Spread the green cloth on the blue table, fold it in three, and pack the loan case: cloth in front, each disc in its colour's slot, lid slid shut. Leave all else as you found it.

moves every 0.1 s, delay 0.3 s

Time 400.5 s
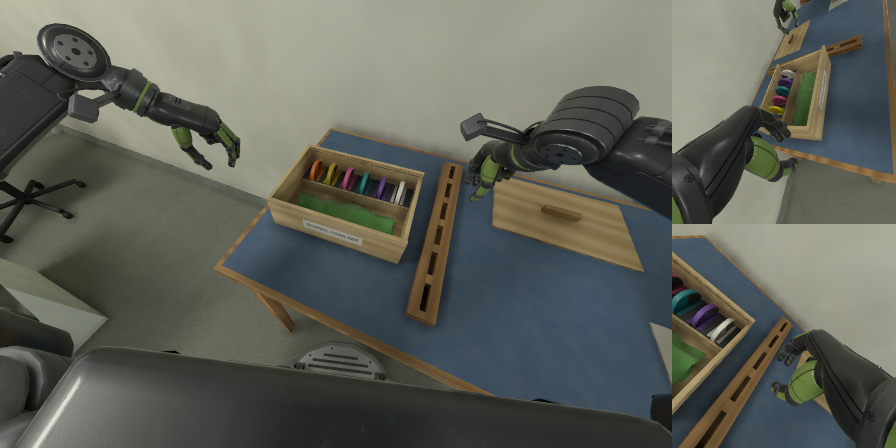C554 R582585337500600500531500595033t514523624i524571625m506571625r490540566l479539559e628553262 L438578349505600501404505474033t515477624i523429625m506429625r490460566l479461560e378552282

R557509509501502500500
R556508510501503500500
R556508510500503500500e503498489
R556509510500503499500e502497493
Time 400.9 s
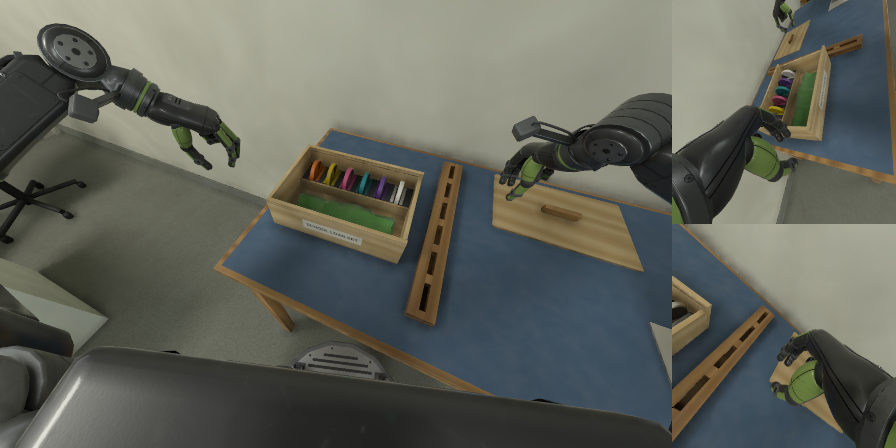C554 R604588341499600500533500594033t514523624i524571625m506571625r490540566l479539559e632554251 L437578349505600501404505474033t515477624i523429625m506429625r490460566l479461560e377552282

R556509510501503499500
R554510509501503500500
R552512508500502500500
R548516508500502499500
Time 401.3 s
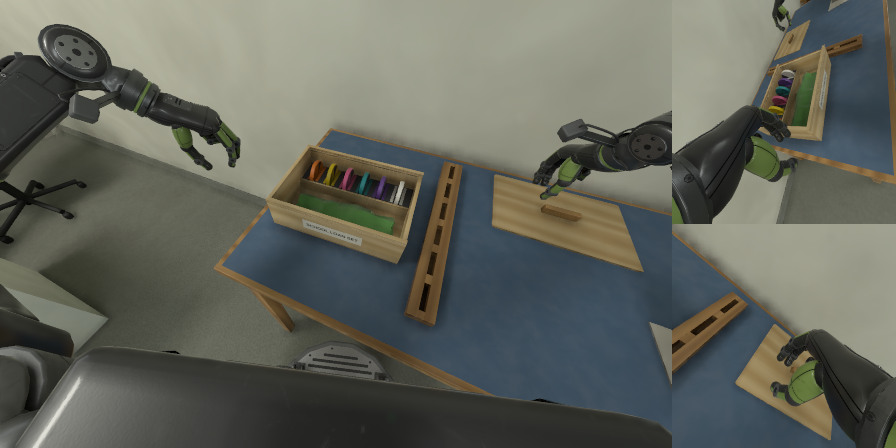C554 R632593346499600500538500592033t514523624i524571625m506571625r490540566l479539559e633554248 L437578349505600501404505474033t515477624i523429625m506429625r490460566l479461560e377552282

R544519509500502499500
R542520508500502499500
R538518507501502499500
R528513505
